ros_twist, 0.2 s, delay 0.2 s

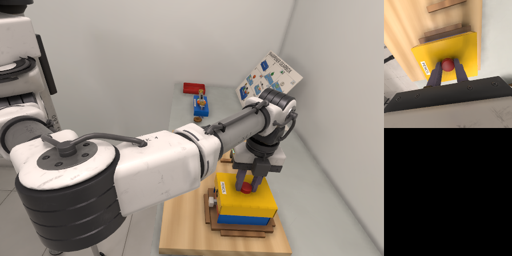R 747 160 130, -1 -3 -100, 94 35 -2, 29. Base. Camera 709 -252 546, -24 80 -56, 93 34 9

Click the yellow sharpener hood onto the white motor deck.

twist: {linear: {x: -0.002, y: 0.001, z: -0.024}, angular: {x: 0.00, y: 0.00, z: 0.00}}
gripper: {position: 0.000}
cmd_vel: {linear: {x: 0.000, y: 0.000}, angular: {z: 0.00}}
